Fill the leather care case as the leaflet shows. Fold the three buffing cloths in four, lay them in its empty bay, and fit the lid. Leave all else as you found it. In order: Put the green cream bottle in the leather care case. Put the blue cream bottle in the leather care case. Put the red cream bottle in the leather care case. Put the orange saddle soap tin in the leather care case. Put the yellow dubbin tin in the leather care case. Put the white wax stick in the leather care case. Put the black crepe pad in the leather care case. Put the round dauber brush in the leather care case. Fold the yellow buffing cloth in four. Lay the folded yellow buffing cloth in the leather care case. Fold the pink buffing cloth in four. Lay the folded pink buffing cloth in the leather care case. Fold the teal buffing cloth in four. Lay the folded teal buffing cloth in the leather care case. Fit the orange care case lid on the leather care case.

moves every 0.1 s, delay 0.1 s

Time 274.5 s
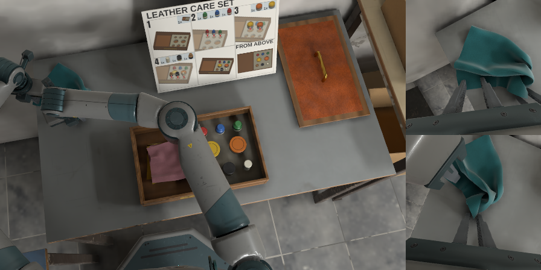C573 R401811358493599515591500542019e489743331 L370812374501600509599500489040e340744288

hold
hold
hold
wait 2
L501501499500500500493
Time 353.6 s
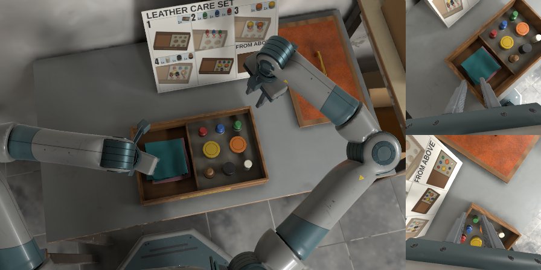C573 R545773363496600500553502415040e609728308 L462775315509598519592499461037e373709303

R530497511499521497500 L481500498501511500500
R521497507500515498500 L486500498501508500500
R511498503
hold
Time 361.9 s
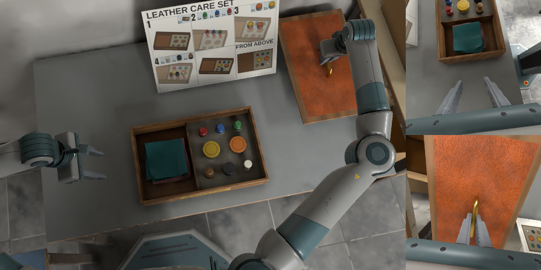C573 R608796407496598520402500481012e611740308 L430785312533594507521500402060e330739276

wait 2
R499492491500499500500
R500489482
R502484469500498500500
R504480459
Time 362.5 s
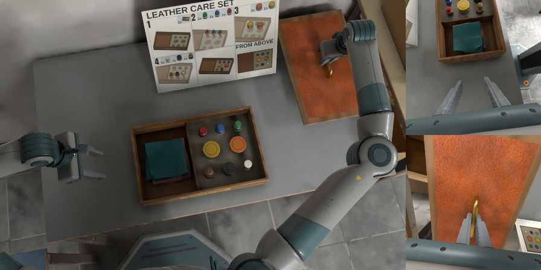C573 R608795404496598520402500480012e615739304 L430785312533594507521500402060e330739276

R504478453500498500500e528497462
R504477451500498500500e526497463
R504477451e524499462
R503478452499498500500e521502463
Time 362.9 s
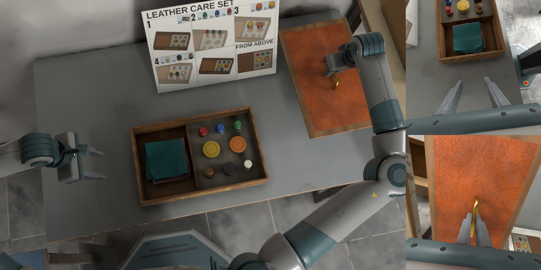C573 R610789389496598520403501478012e625739290 L430785312533594507521500402060e330739276

R501480454499498501500e518502467
R499481457500497501500
R495483461500494500500
R490485465500490500500
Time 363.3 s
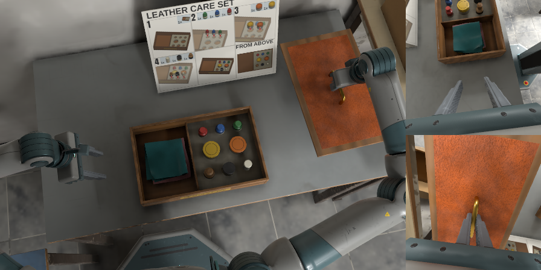C573 R611783374495598520403500475012e632740279 L430785312533594507521500402060e330739276

R485488470499486500500
R482490473499484500500
R479492477500483500500
R476493479500483501500
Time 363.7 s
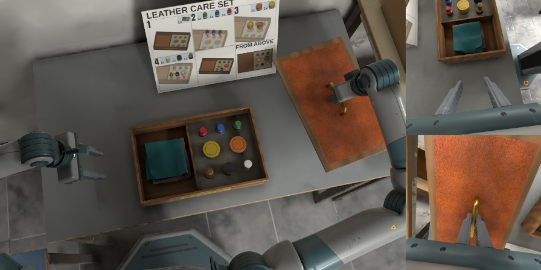C573 R607781365493598519408501462012e634741274 L430785312533594507521500402060e330739276

R475494480500483500500
R475495481499483500500
R475495481500483500500
R475494481500483500500
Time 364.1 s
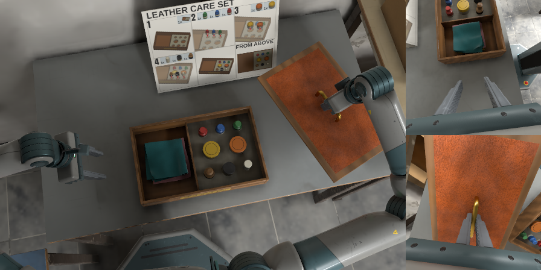C573 R598780358489598517419500442012e635742272 L430785312533594507521500402060e330739276

R475494481500483500500
R475494481500483500500
R474495481500483501500
R473495482500483500500
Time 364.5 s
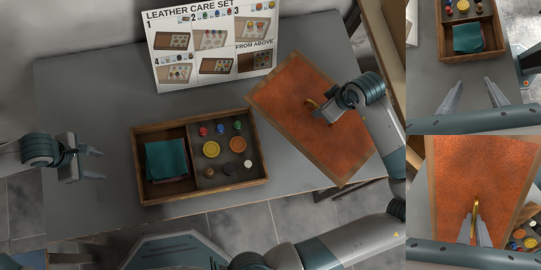C573 R590779352485598514432500426012e635742271 L430785312533594507521500402060e330739276

R470495482500482500500
R470495484500483500500
R477495488
R488496493500494500500
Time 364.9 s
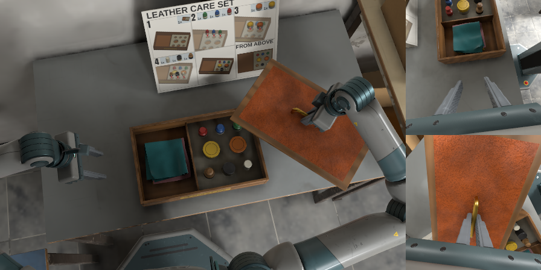C573 R581778346483598511449500414012e635742272 L430785312533594507521500402060e330739276

hold
hold
hold
hold
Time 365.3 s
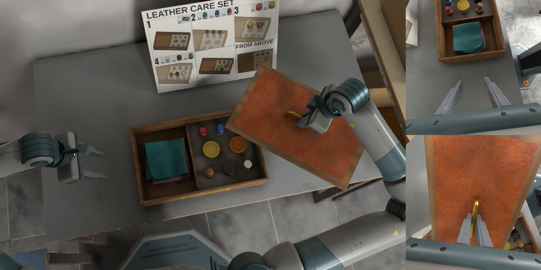C573 R579778346482598510451500413012e635742272 L430785312533594507521500402060e330739276

R486496494500495500500
R473496490500489500500
R462496487500484500500e493491515
R458496487500483500500
R456496487500483500500
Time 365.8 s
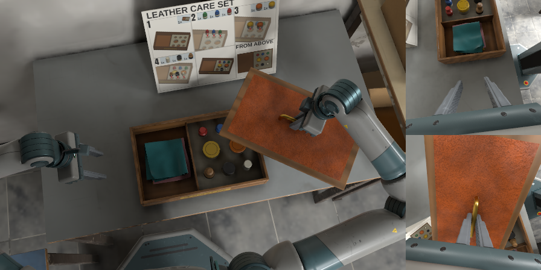C573 R571778343481598508463500407012e633740275 L430785312533594507521500402060e330739276

R456496486500483500500
R456497486500482500500
R457497486500482501500
R457497487500482501500
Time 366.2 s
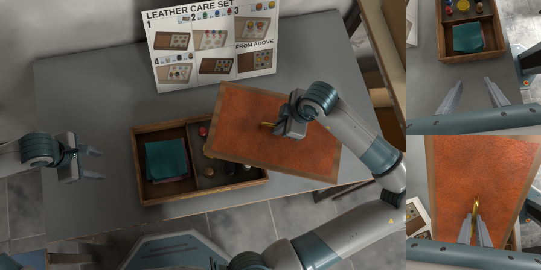C573 R556778338480598504483500401012e629737283 L430785312533594507521500402060e330739276

R457497487500483500500e484490527
R456497487500483500500e481487529
R454497487500483500500e480487530
R453497487500486500500e478487531
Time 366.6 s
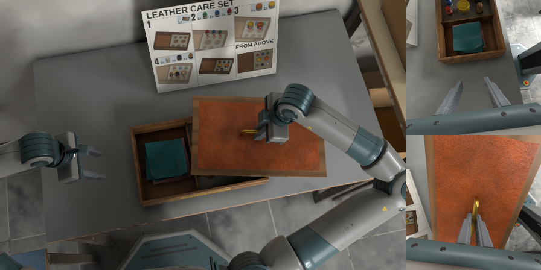C573 R544778335480598500501500400012e625735289 L430785312533594507521500402060e330739276

R453498488500490500500e476489532
R452499488500494500500e473489533
R451499489500496500500e472489533
R450499489500497501500e468488533
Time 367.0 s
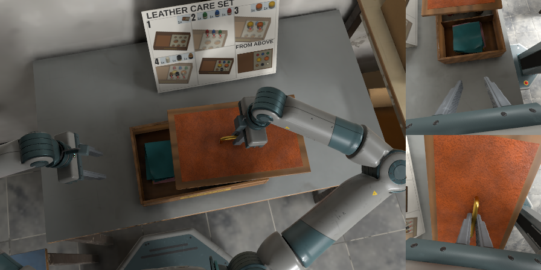C573 R528779331480598497514500401012e617731300 L429785312533594507521500402060e330739276

R450499490500497501500e466488533
R450500490e463489533
R452502490500497500500e462489532
R461507492e469495526
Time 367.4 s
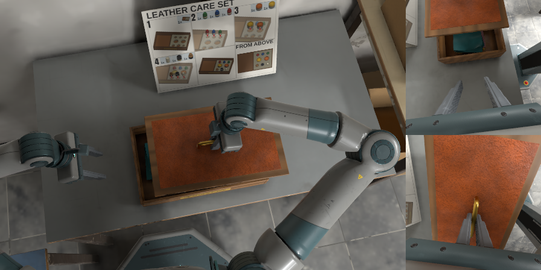C573 R509780327480598496518500402012e603726313 L429785312533594507521500402060e330739276

R472513494e477501519
R485517497e489506511
R494516498e496509506
R499510499e499507503
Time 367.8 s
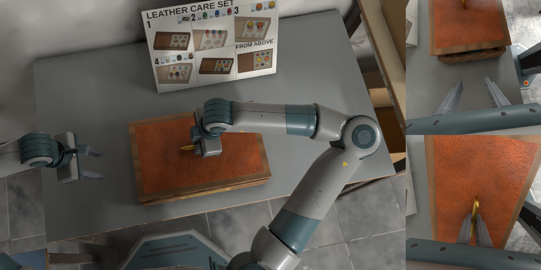C573 R500785325480598496519500402012e597727318 L429785312533594507521500402060e330739276

Re501504501
hold
hold
hold
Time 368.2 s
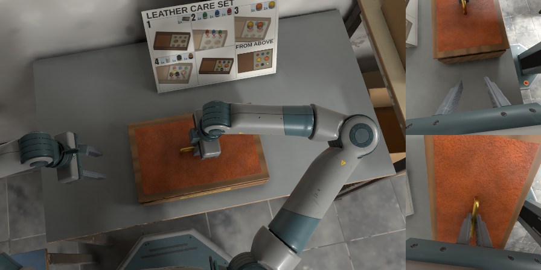C573 R500787325480598496519500402012e597728318 L429785312533594507521500402060e330739276

hold
R501498499
hold
R501499499
R501498499
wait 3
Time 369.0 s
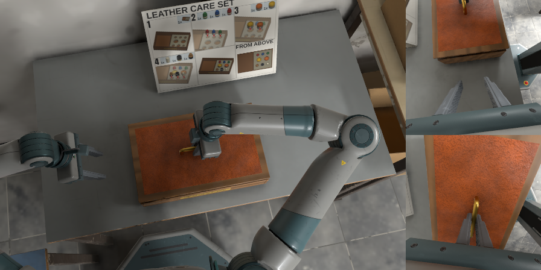C573 R500788325480598496519500402012e598728318 L429785312533594507521500402060e330739276

R500499499
R500501499
R501503499500499500500
R501504498
R501504498
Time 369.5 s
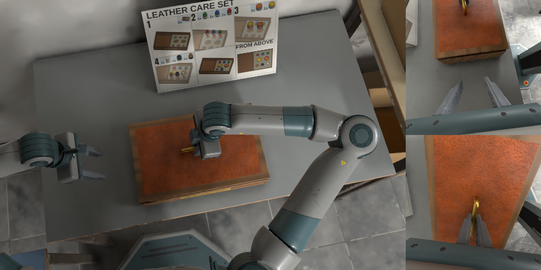C573 R500789325480598496520500402012e598729318 L429785312533594507521500402060e330739276

R500503498
R500501499
hold
hold
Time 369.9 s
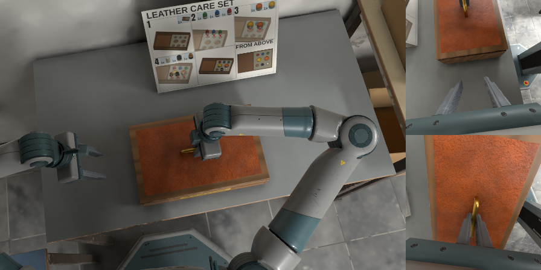C573 R500791325480598496520500402012e598730318 L429785312533594507521500402060e330739276

hold
R501497499500501500500
hold
R501498499
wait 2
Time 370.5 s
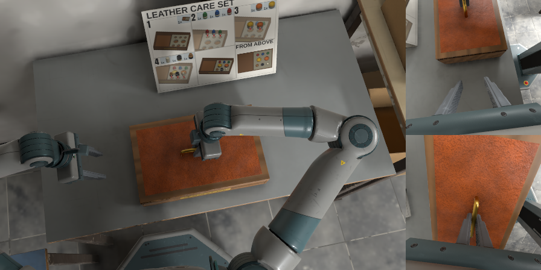C573 R500791325480598496519500402012e598730318 L429785312533594507521500402060e330739276

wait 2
R499497498
R499498498
R499500499
R500501499
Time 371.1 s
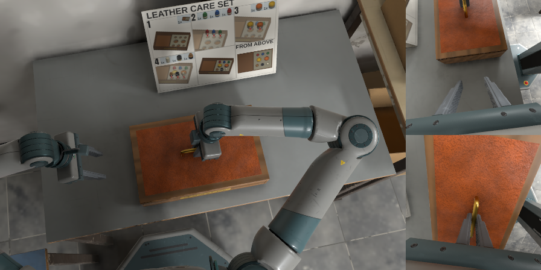C573 R500791325480598496519500402012e598730318 L429785312533594507521500402060e330739276

R500501499
R500501499
R500501499
hold
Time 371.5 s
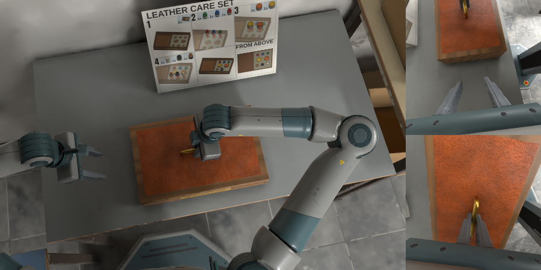C573 R500793325480598496519500402012e598731319 L429785312533594507521500402060e330739276

hold
R500502499
R500503498
R500505498
R500506498
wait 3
R500504498
R500502498
R500499498
R500497498
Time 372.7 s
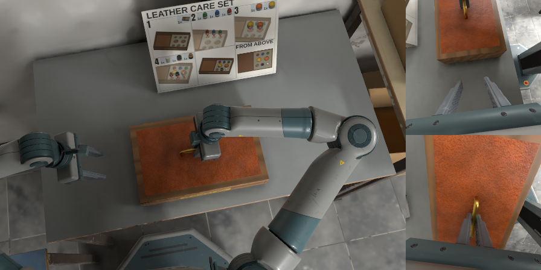C573 R500793325480598496519500402012e598731319 L429785312533594507521500402060e330739276

R500496498
R500495498
R500495499e501496499
hold
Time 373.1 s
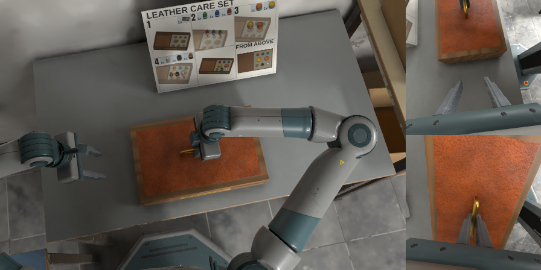C573 R500793325480598496519500402012e598731319 L429785312533594507521500402060e330739276

hold
hold
R500494499
R500491499
